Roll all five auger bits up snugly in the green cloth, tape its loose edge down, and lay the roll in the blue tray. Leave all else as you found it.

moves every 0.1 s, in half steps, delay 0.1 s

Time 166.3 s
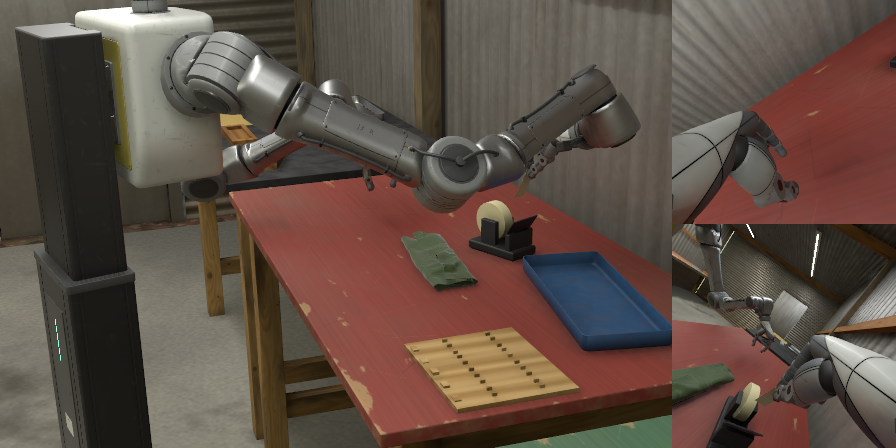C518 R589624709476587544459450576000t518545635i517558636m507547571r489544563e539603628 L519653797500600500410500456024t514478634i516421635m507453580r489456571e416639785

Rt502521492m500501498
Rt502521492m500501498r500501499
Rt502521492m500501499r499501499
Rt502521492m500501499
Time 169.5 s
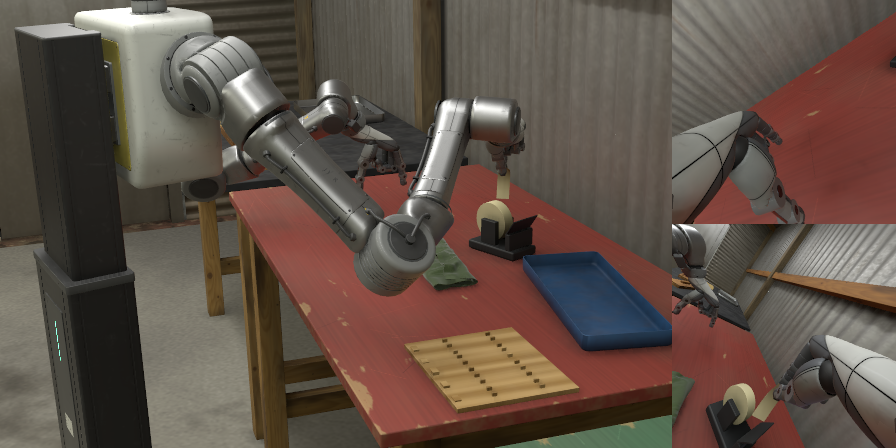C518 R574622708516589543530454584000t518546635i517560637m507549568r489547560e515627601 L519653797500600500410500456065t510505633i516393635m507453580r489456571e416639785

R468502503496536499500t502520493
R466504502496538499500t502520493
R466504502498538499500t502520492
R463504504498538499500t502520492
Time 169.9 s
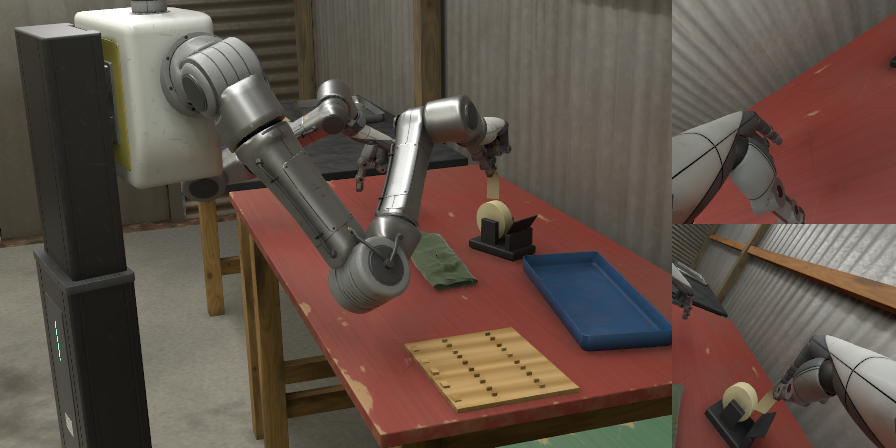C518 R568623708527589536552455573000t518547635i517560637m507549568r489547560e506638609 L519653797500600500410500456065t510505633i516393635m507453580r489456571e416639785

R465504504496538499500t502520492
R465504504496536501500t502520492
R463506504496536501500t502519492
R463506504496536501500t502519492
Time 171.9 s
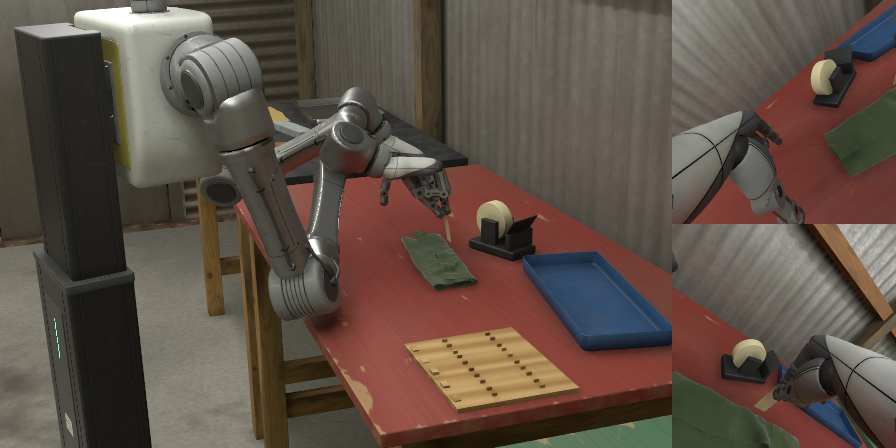C518 R544643709543590497590457506000t518547635i517559637m507549568r489547560e479653637 L533653763500600500401500484065t510505633i516393636m507453580r489456571e430640775

Rt502520492
Rt502520492
R498498499t502520492
Rt502520492
Rt502520492e546486485
R498498501t502520492e593468467
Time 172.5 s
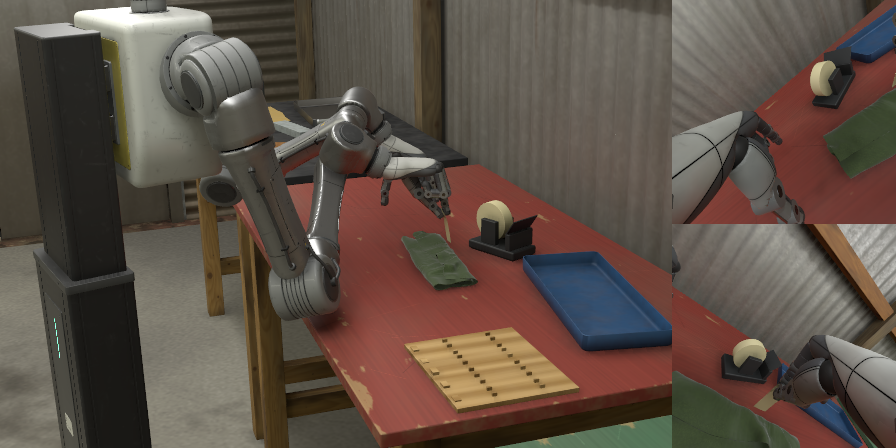C518 R544643709543590497590457506000t518547635i517559637m507549568r489547560e479653637 L533653763500600500401500484065t510505633i516393636m507453580r489456571e430640775

Rt502520492e613452463
Rt502520492e612444466
Rt502520492e608436474
Rt502520492e603430483
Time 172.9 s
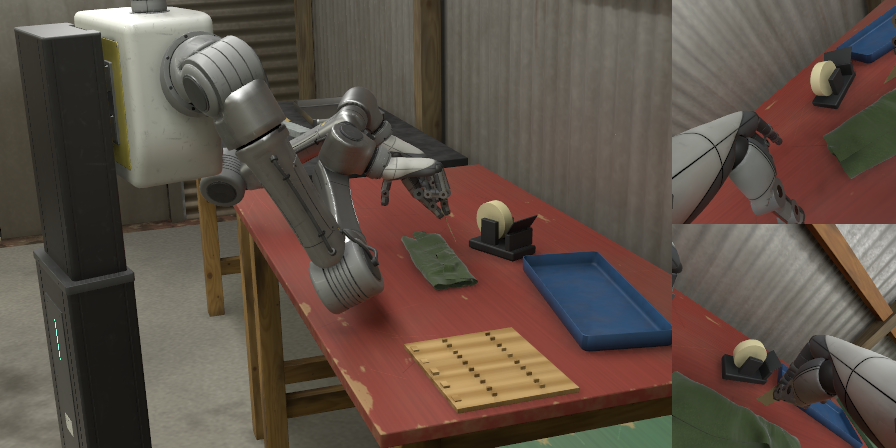C518 R544644709544590497590457506000t518547635i517559637m507549568r489547560e499645630 L533653763500600500401500484065t510505633i516393636m507453580r489456571e430640775

Rt502520492e597426489
R499498498t502520492e575436495
Rt502520492e538464499
Rt502520492
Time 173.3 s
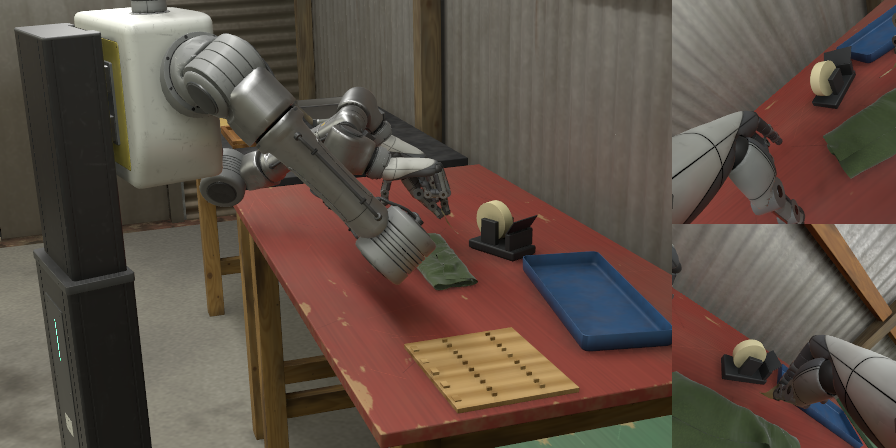C518 R544644709544590497590457506000t518547635i517559637m507549568r489547560e519630627 L533653763500600500401500484065t510505633i516393636m507453580r489456571e430640775

Rt502520492
Rt502520492
Rt502520492
R496504499504502495500t502520492
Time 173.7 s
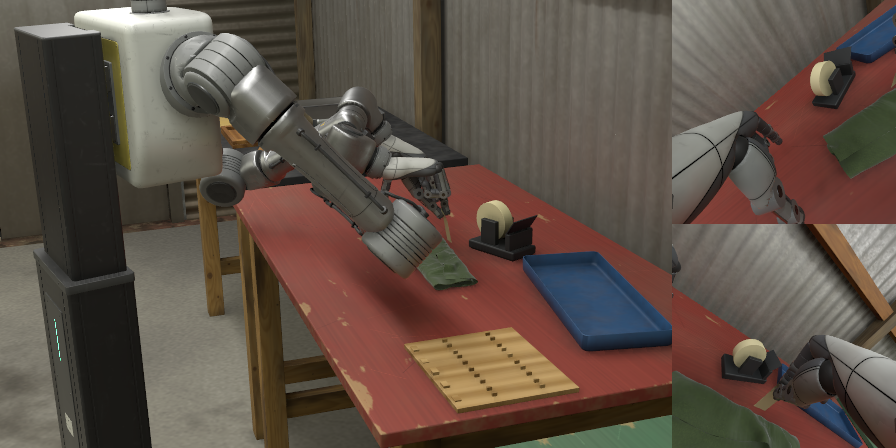C518 R544643709543590497590457506000t518547635i517559637m507549568r489547560e520629627 L533653763500600500401500484065t510505633i516393636m507453580r489456571e430640775

R493516496511506484500t502520492e469528493
R489524495516508482500t502520492e453542488
R488528497512506487500t502520492e457536489
R492526498506504493500t502520492e467526492
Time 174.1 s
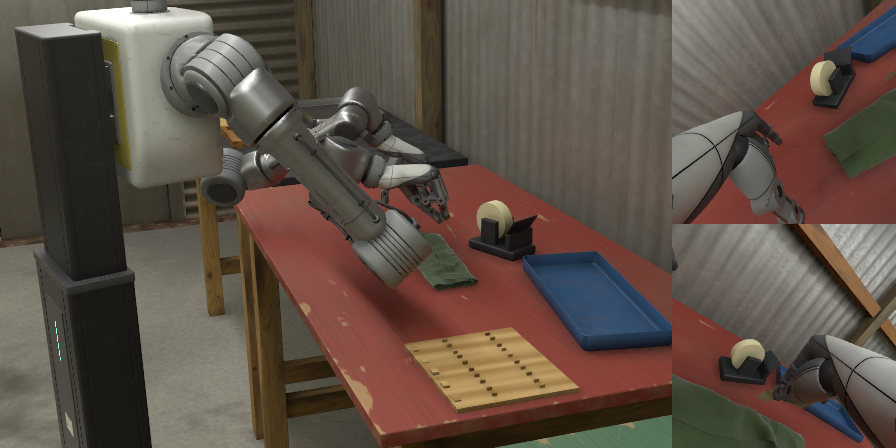C518 R543646709550587501587450500000t518546635i517559637m507549568r489547560e514634625 L533653763500600500401500484065t510505633i516393636m507453580r489456571e430640775

R494522498502500501500t502520492e473520494
R494518498498498508500t502520492e474518496 L498500499
R492512498495496515500t502520492e471520500
R490508497496496520500t502520492e466522502
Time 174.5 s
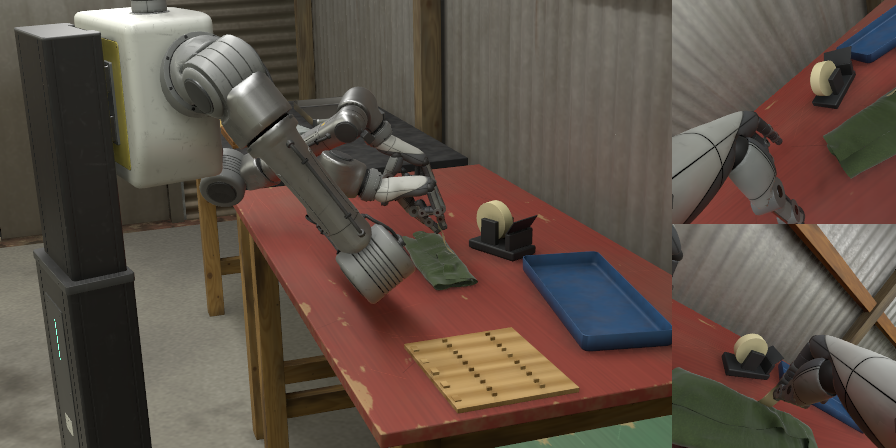C518 R542652709550587502587450498000t518546635i517559637m507549568r489547560e508639623 L533653763500600500401500484065t510505633i516393636m507453580r489456571e430640775

R490506499496496522500t502520492e465524506
R490506497494494521500t502520492e471518508
R490506497493494523500t502520492
R492506498496496522500t502520493
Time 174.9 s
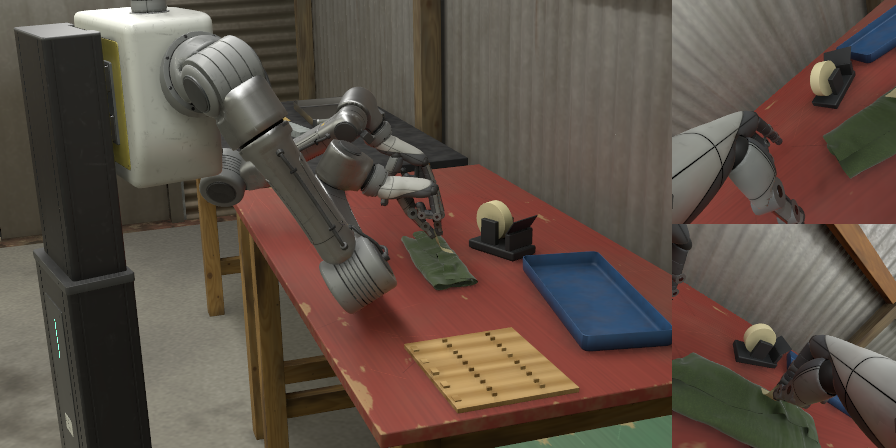C518 R540654708536593500593464503000t518546635i517559637m507549568r489547560e501644624 L533653763500600500401500484065t510505633i516393636m507453580r489456571e430640775

R494508500496496522500t502520493
R494510500496494522500t502520492
R494510498495494524500t502520492
R494510498493496523500t502520492
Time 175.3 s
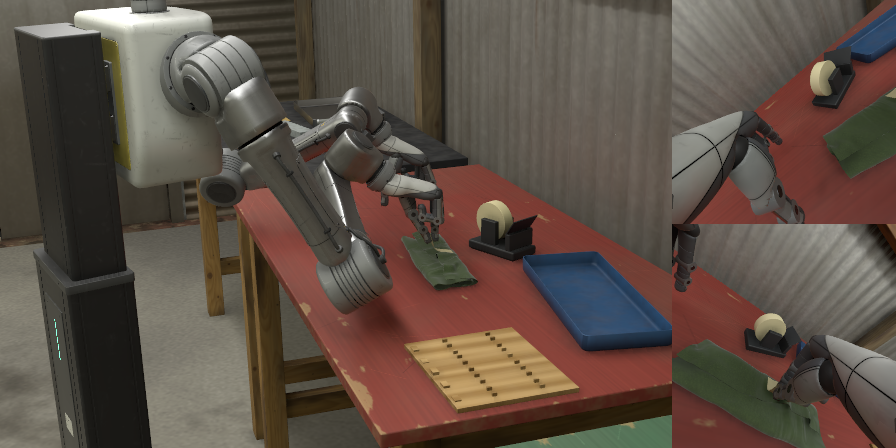C518 R538656708520598498598480508000t518547635i517560637m507549568r489547560e500644626 L533653763500600500401500484065t510505633i516393636m507453580r489456571e430640775

R496510499494496521500t502520492
R498512499496494522500t502520492
R498514499496494522500t502520492
R498514499496496522500t502520492e510496509
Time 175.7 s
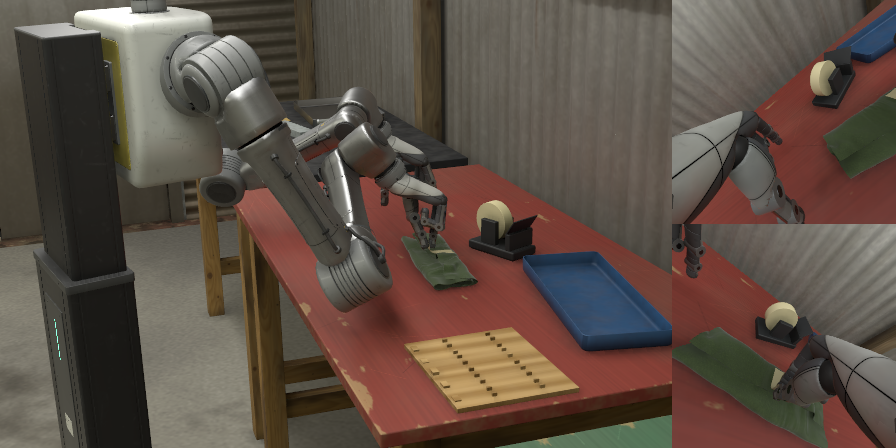C518 R537659708503600494599497512000t518547635i518560637m507549568r489547560e500644627 L533653763500600500401500484065t510505633i516393636m507453580r489456571e430640775

R498512499496496522500t502520492e517492507
R496514499495496517500t502520492e518490501
R496514499497498510500t502520492
R496512499t502520492
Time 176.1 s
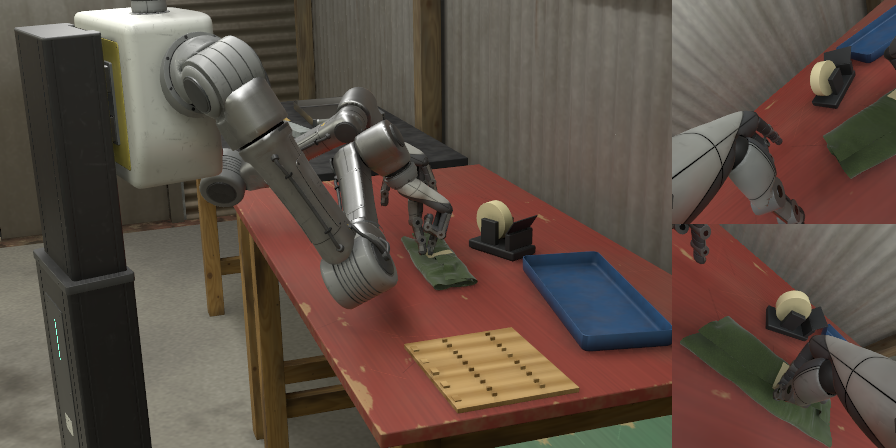C518 R536663708489599490598513515000t518547635i518559637m507549568r489547560e502643628 L533653763500600500401500484065t510505633i516393636m507453580r489456571e430640775

R496508499499500502500t502520492
Rt502520492
Rt502520492
Rt502520492
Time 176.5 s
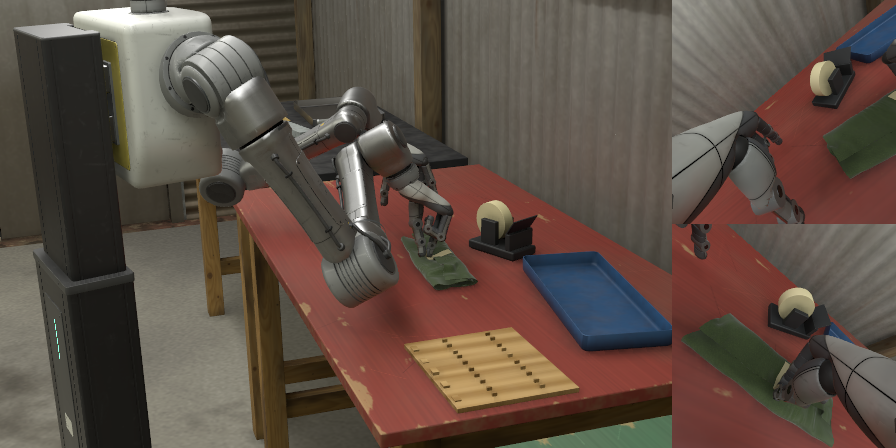C518 R536663708487599490598514515000t518546635i517559637m507549568r489547560e503643629 L533653763500600500401500484065t510505633i516393636m507453580r489456571e430640775

Rt502520492
Rt502520492
R496506499t501514495i503483494m500500501r500499501
R496504499t498494499i500502499m500499506r500498505
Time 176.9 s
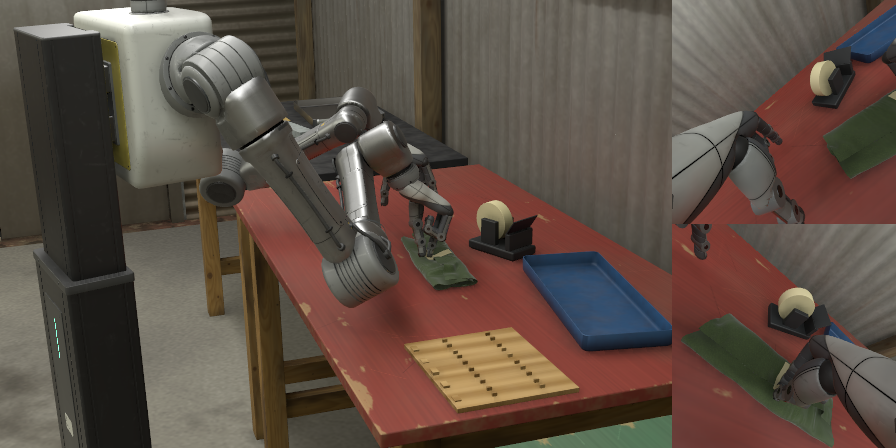C518 R536663708487599490598514515000t518546635i517559637m507549568r489547560e503643629 L533653763500600500401500484065t510505633i516393636m507453580r489456571e430640775

R494502498499500502500t497481500i499522501m500498509r500498506
R494502498498500506500t496474500i499526500m500500507r501497508
R494500498500500508500t495470499i499525499m500500502r501498507
R494500498500500508500t497482499i499526497m500500502
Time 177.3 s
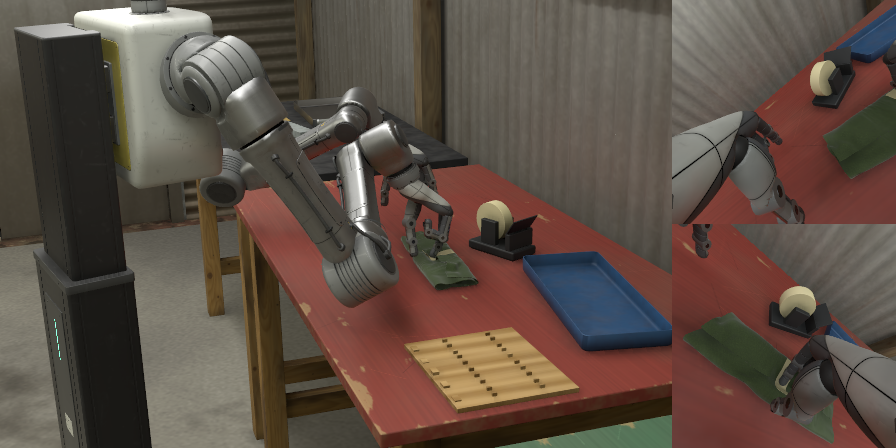C518 R536663708484598489597517515018t514526635i517573636m507548576r489543568e503643629 L533653763500600500401500484065t510505633i516393636m507453580r489456571e430640775

R494502498498500508500t499492499i499523497m500500502
R496502499498500508500i500520498m500500504
R495502496498500508500i500513499
R495500496500500508500i500508500
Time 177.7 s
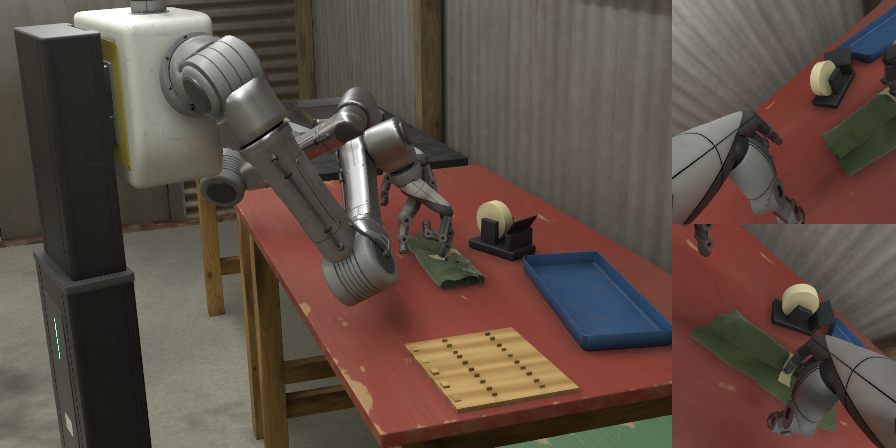C518 R535663708479597488596522515041t513513634i516594633m507547579r490543572e502643630 L533653763500600500401500484065t510505633i516393636m507453580r489456571e430640775

R494500498500500508500i500505500e510494501
R494502498497500510500i500502501e522486496
R495502496i500499502e523484492
R493502496i500497502e515490492
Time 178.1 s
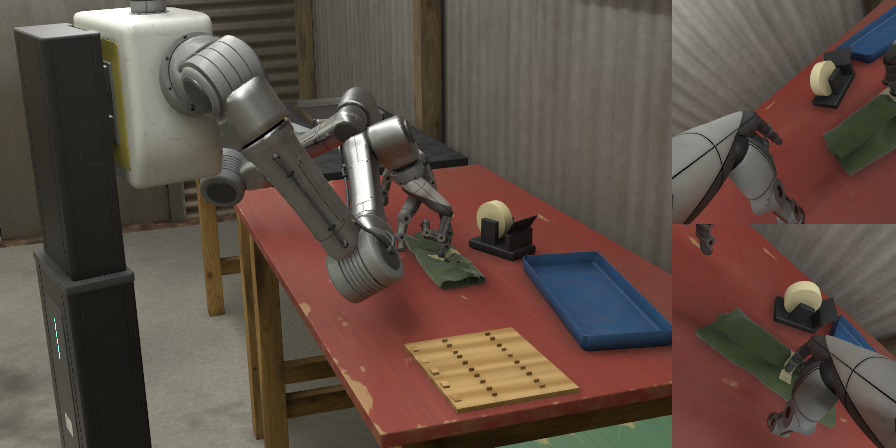C518 R534662707474596487595527515043t513513634i516597633m507548580r490543572e505642630 L533653763500600500401500484065t510505633i516393636m507453580r489456571e430640775

R491502495i500495502e509494492
R490502497i500494501e508494494
R490504497i500493501e510492495
R490504497i501493501e511492493
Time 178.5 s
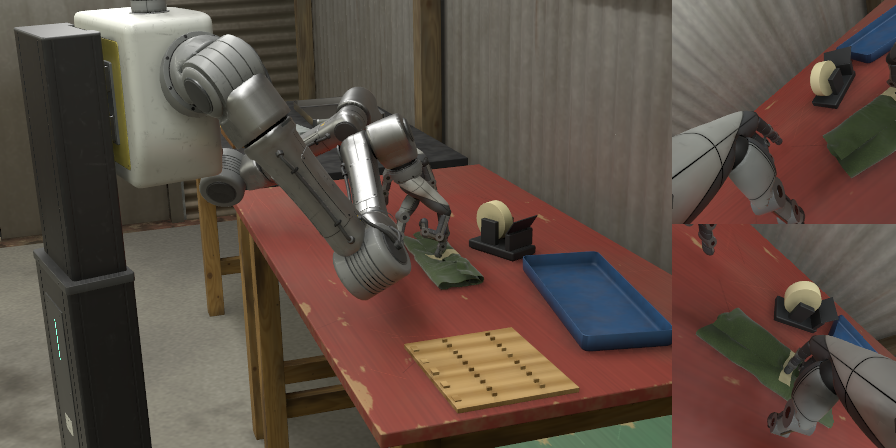C518 R532662707475596487595527515041t513514634i515594635m507548580r490543572e507640629 L533653763500600500401500484065t510505633i516393636m507453580r489456571e430640775

R490502497i501493501e510492495
R488502497i501493500e508494494
R490502497i501496500e510494495
R492500498e509492497
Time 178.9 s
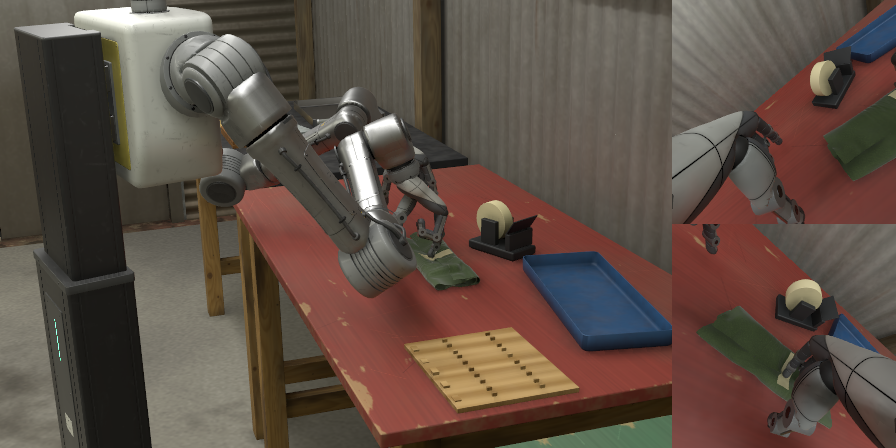C518 R531662707474596487595528515037t513514634i516586636m507548580r490543572e510638627 L533653763500600500401500484065t510505633i516393636m507453580r489456571e430640775

R492498498i501500500e509492497
R490498499e509492497
R488492499e525480493
R486482498i500501500e543462490
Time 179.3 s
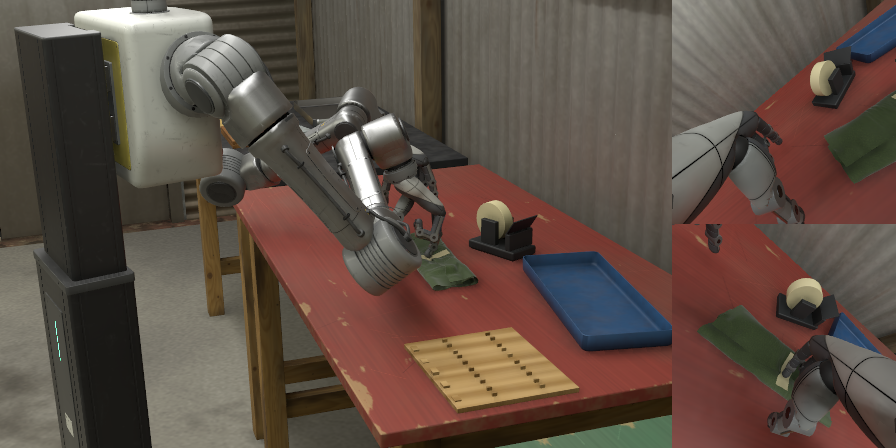C518 R529661706474596487595528515037t513514634i517586636m507548580r490543572e512636626 L533653763500600500401500484065t510505633i516393636m507453580r489456571e430640775

R484484497e541462489
R482496497i499502500e524476490
R484510497e513488491
R490514499e511490493
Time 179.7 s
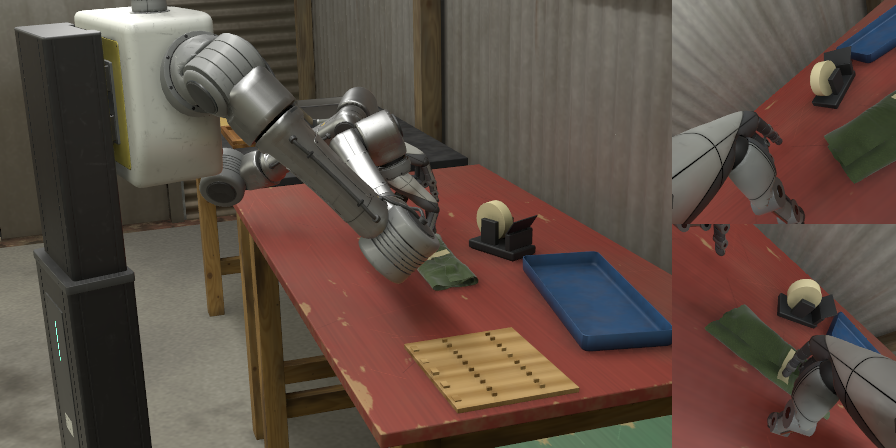C518 R526660706474596487595528515037t513514634i517587636m507548580r490543572e518630624 L533653763500600500401500484065t510505633i516393636m507453580r489456571e430640775

R502502501e520480496
R512482501e534464498
R526478504e542454498
R540488506e543450496
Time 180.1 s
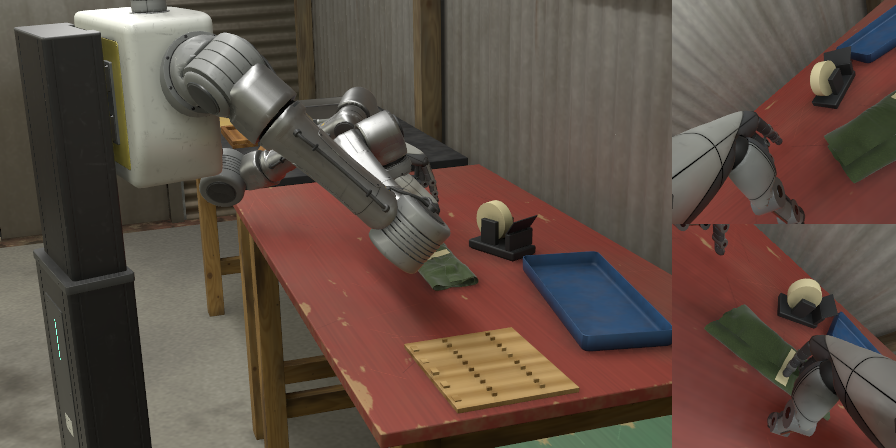C518 R528659706474596487595528515038t513514634i516588636m507548580r490543572e523626623 L533653763500600500401500484065t510505633i516393636m507453580r489456571e430640775

R536502504e530464496
R520512502e512484495
R508506502e509486498
R506486502e521470500
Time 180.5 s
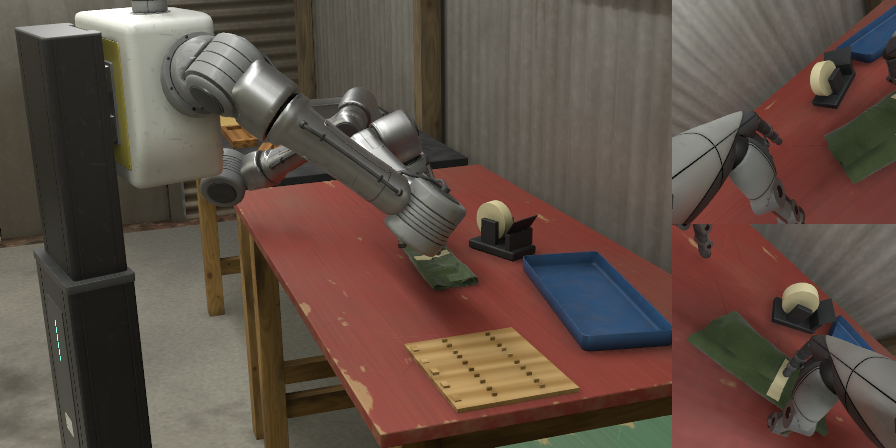C518 R534660707473595487595529515038t513514634i516588636m507548580r490543572e529618622 L533653763500600500401500484065t510505633i516393636m507453580r489456571e430640775

R510480501e523468500
R516492503e515480500
R514506502
R508512500
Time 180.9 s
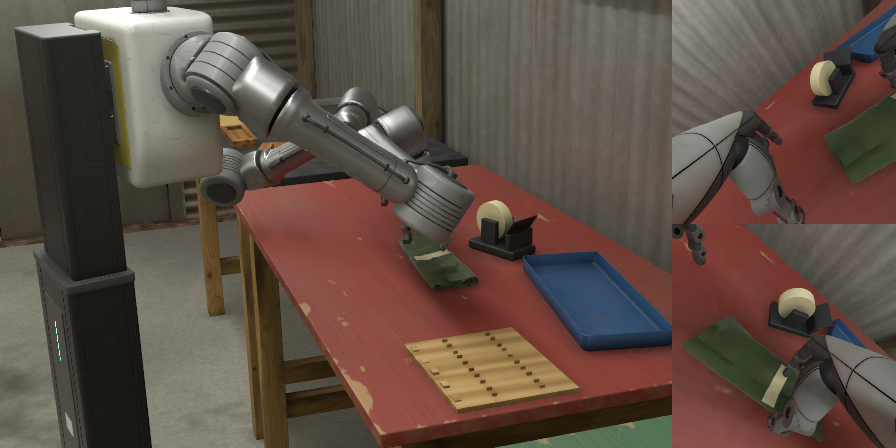C518 R537658708473595487595528515038t513514634i516588636m507548580r490543572e532613622 L533653763500600500401500484065t510505633i516393636m507453580r489456571e430640775

R502500501
R498478499e512482503
R498462499e524462503
R500452500e532446503
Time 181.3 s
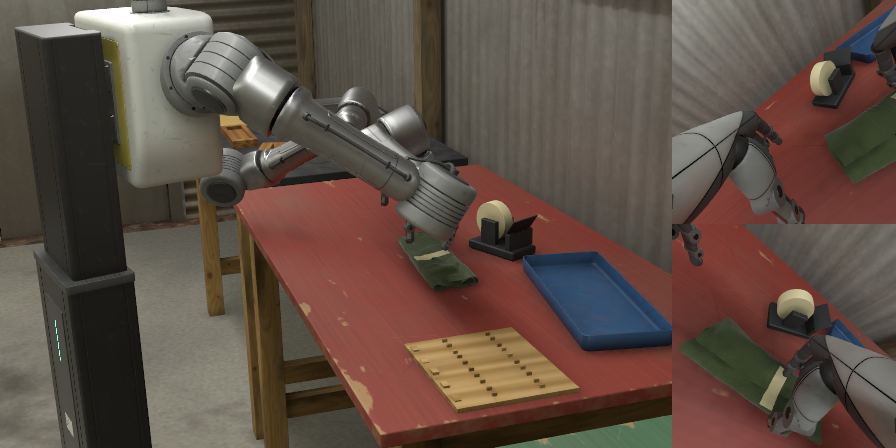C518 R538657708473596487595528515038t513514634i516587636m507548580r490543572e533612622 L533653763500600500401500484065t510505633i516393636m507453580r489456571e430640775

R498456501e530448505
R498464499e522458504
R498476499e513474504
hold
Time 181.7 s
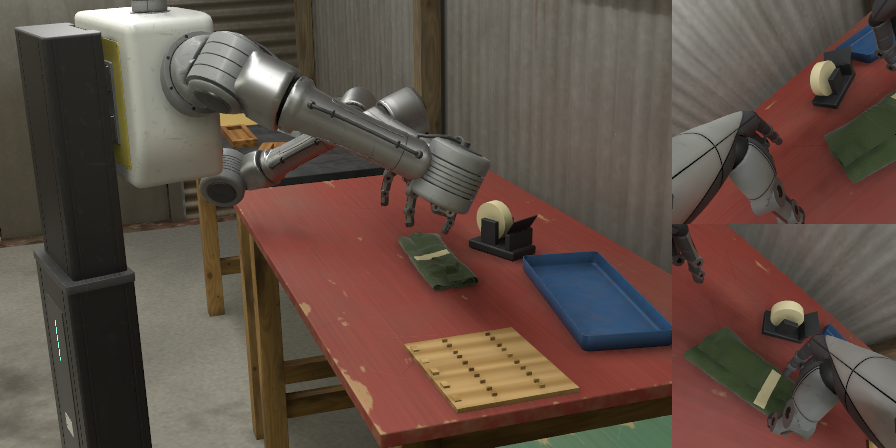C518 R538649708474596487595528515038t513514634i516588636m507548580r490543572e539602622 L533653763500600500401500484065t510505633i516393636m507453580r489456571e430640775

hold
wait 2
Rt499497501i501505501m499499506r500500501
Rt498490501i504513501m498505525r499499517
Rt497482500i505519500m498531547r498515544
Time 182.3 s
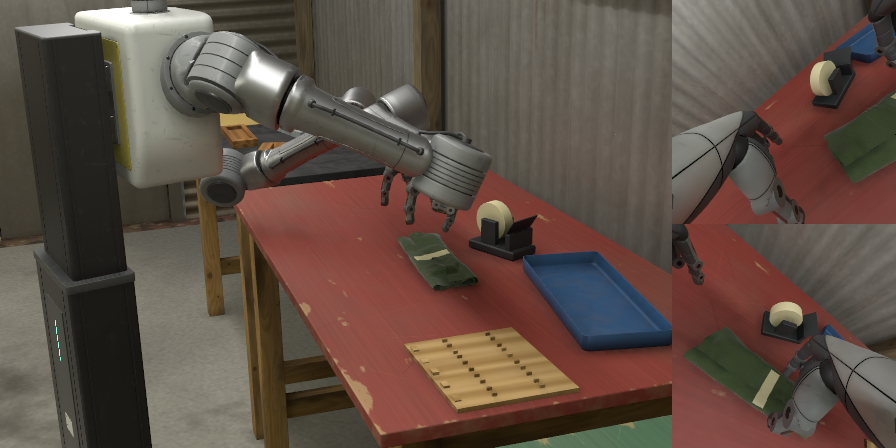C518 R538648708473596487595528515039t512513634i516589636m507547581r490543572e540600622 L533653763500600500401500484065t510505633i516393636m507453580r489456571e430640775

Rt497481498i505515499m501556546r497547556
Rt498486498m503553528r499563541
Ri504506499m500532508r501554515
Rm500517501r502525501
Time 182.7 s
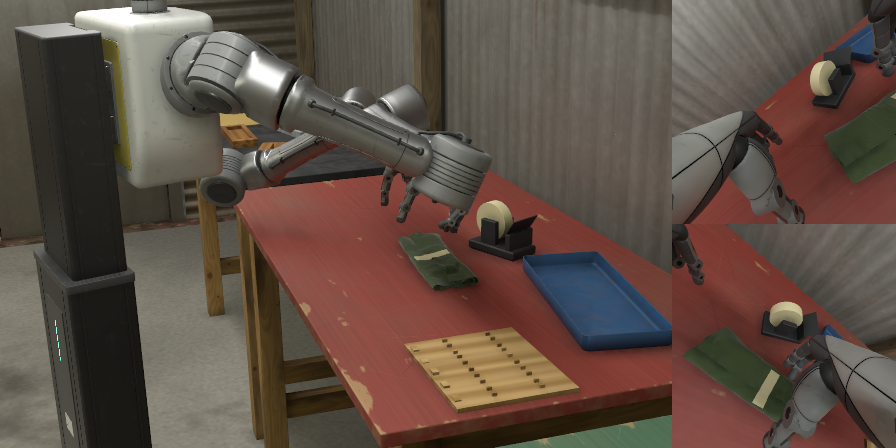C518 R538648708473595487595529515093t509492633i522608636m507596635r487583631e540600622 L533653763500600500401500484065t510505633i516393636m507453580r489456571e430640775

Rr501512498
hold
R498508499504500493500
R501522498510500482500
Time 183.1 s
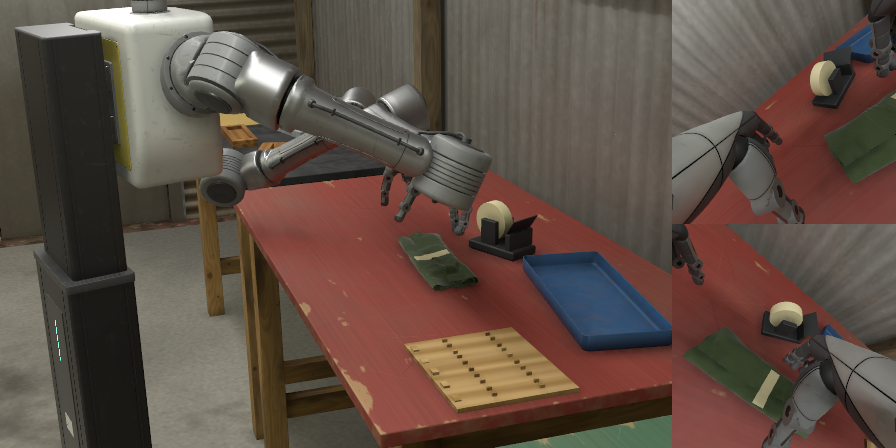C518 R538648708473595487595528515104t509490633i525612635m507612636r489612631e540600622 L533653763500600500401500484065t510505633i516393636m507453580r489456571e430640775

R501532496512500474500
R502536494512498472500
R501538496512498472500
R499542496511498476500
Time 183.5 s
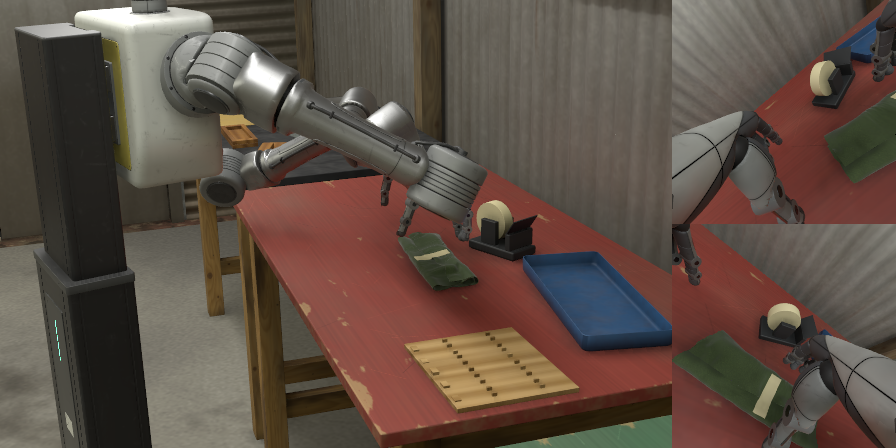C518 R539654707489599494598512517104t509490633i525612635m507612636r489613631e537605618 L533653763500600500401500484065t510505633i516393636m507453580r489456571e430640775

R499540498509500484500
R498536499e489516495
R498534499501500496500e494510500
R498530499
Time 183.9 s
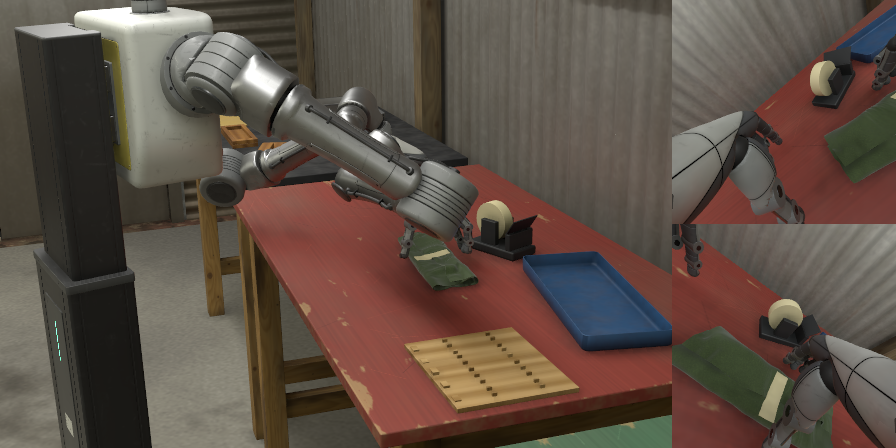C518 R540663707501600500598499518104t509490633i525612635m507612636r489613631e533611616 L533653763500600500401500484065t510505633i516393636m507453580r489456571e430640775

R498520499
hold
hold
Rt500502501i500499500r500499500
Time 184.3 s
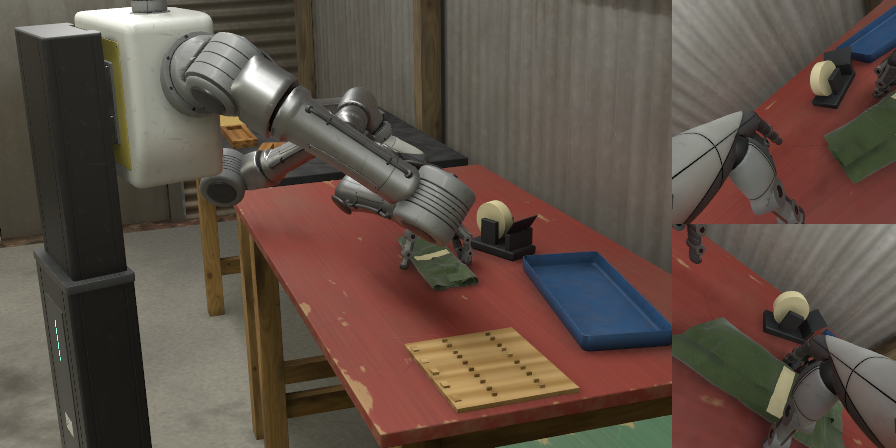C518 R540668707502600500598498518104t509490633i525612635m507612636r489613631e532612615 L533653763500600500401500484065t510505633i516393636m507453580r489456571e430640775

Rt501506501i500496501m500496500r500495500
Ri500494501m500495500r500494500
Rt500503500i500494500r500494500
Rm500496500r500494500
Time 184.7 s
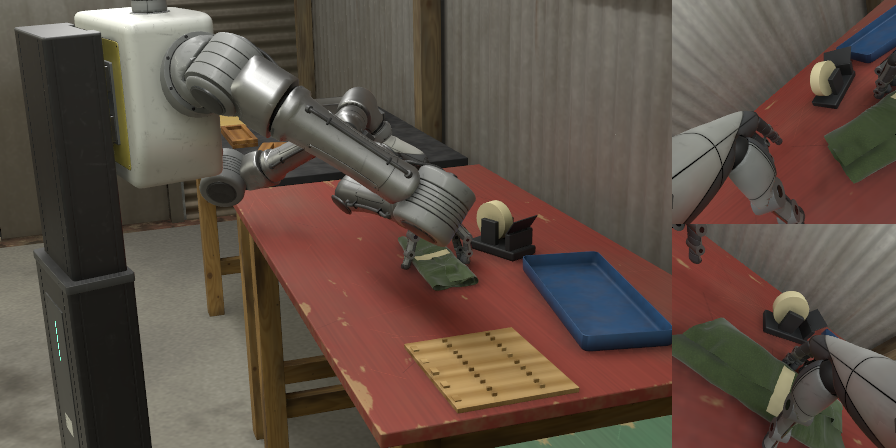C518 R540668707502600500598498518099t509494634i525608636m507609636r489609631e532612615 L533653763500600500401500484065t510505633i516393636m507453580r489456571e430640775

Ri500497500m500495500r500494500
Ri500495500r500494500
Rt499495499m500495500r500494500
Ri500496500m500495500r500494500
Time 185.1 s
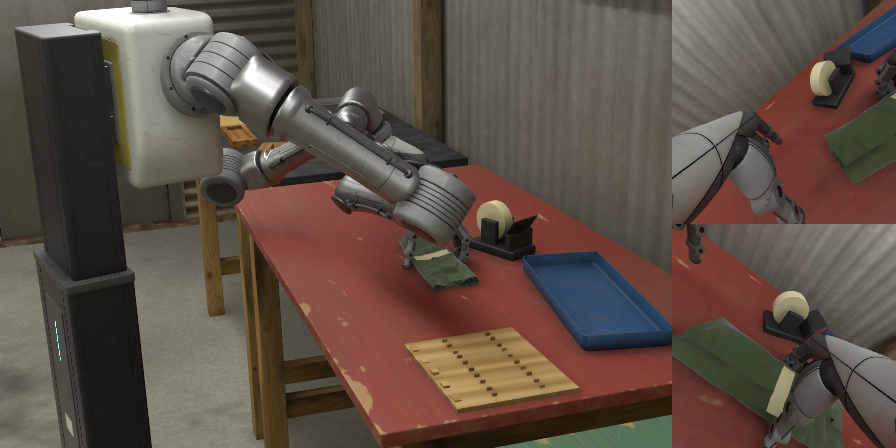C518 R540668707502600500598498518092t509495634i525603636m506604636r489601631e532612615 L533653763500600500401500484065t510505633i516393636m507453580r489456571e430640775

Ri500496500m500495500r500494500
Ri500496500m500495500r500494500
Ri500496500m500495500r500494500
Ri500496500m500495500r500494500
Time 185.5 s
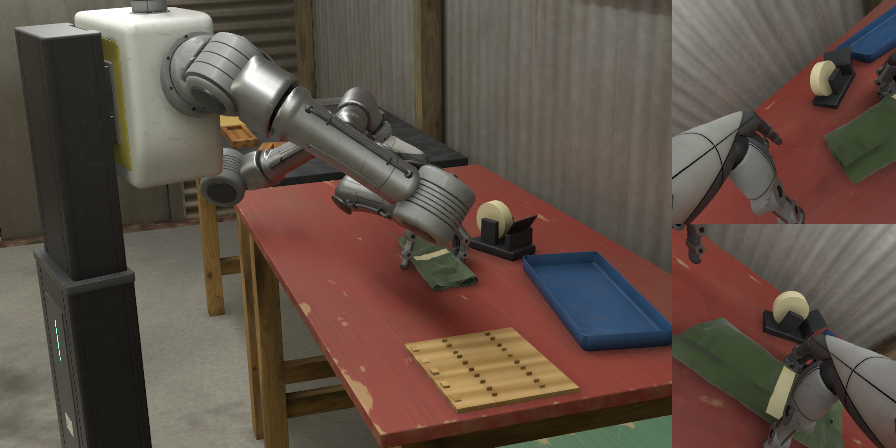C518 R540668707502600500598498518091t509490633i525597636m506598635r489595631e532612615 L533653763500600500401500484065t510505633i516393636m507453580r489456571e430640775

Ri500496500m500495500r500495500
Ri500496500m500495500r500495500
Ri500496500m500495500r500495500
Ri500495500m500495500r500495500
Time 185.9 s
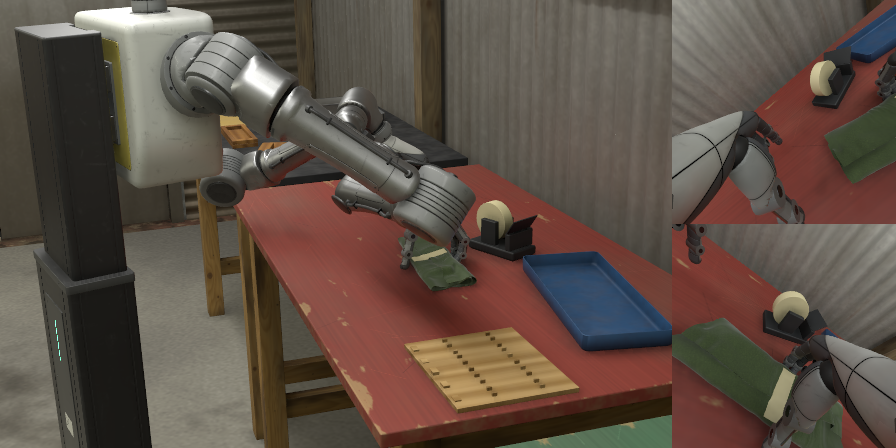C518 R540668707502600500598498518086t509490633i525592636m506592636r489590631e532612615 L533653763500600500401500484065t510505633i516393636m507453580r489456571e430640775

Ri500495500m500495500r500495500
Ri500495500m500495500r500495500
Ri500495500m500495500r500495500
Ri500495500m500494500r500495500
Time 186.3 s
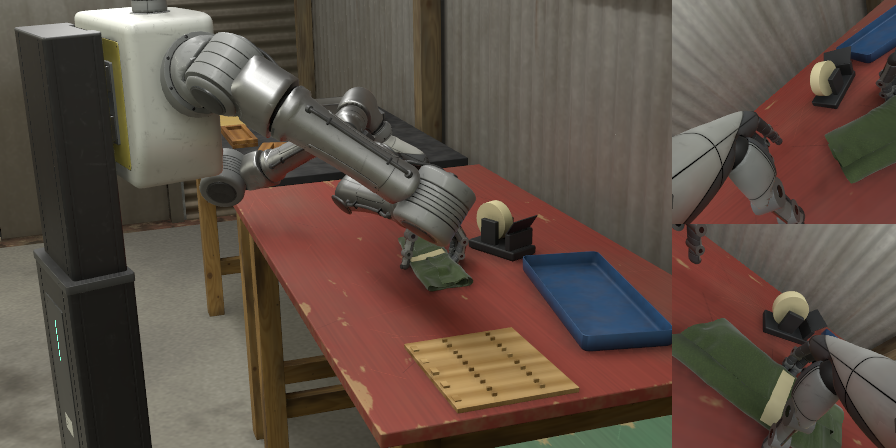C518 R540668707502600500598498518081t509490633i525587636m506587636r489585631e532612615 L533653763500600500401500484065t510505633i516393636m507453580r489456571e430640775

Ri500495500m500494500r500495500
Ri500494500m500494500r500495500
Ri500494500m500494500r500495500
Ri500494499m500494499r500495500
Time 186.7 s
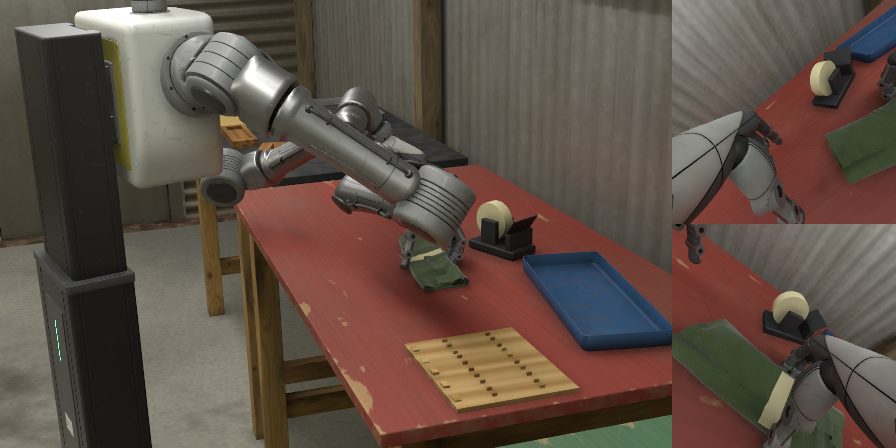C518 R540668707502600500598498518075t509490633i525582636m506581636r489580631e532612615 L533653763500600500401500484065t510505633i516393636m507453580r489456571e430640775

Ri500493499m500494499r500495500
R498500499i500494500m500494500r500495500
Rm500495500r500495500
Ri500494500m500495500r500495500
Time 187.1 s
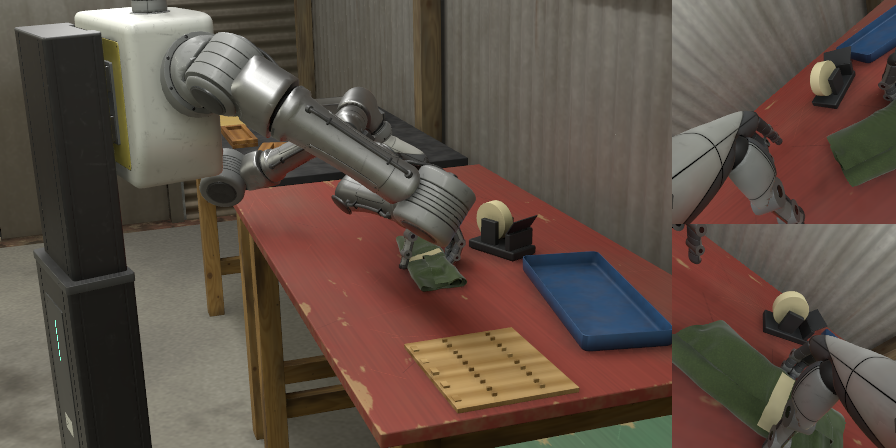C518 R540668707502600500598498518073t508487632i525577636m506576636r489575631e532612615 L533653763500600500401500484065t510505633i516393636m507453580r489456571e430640775

Ri500493499m500494499r500494500
Ri499492499m500493499r500494499
Ri499492499r500493499
Rm500494500r500493499
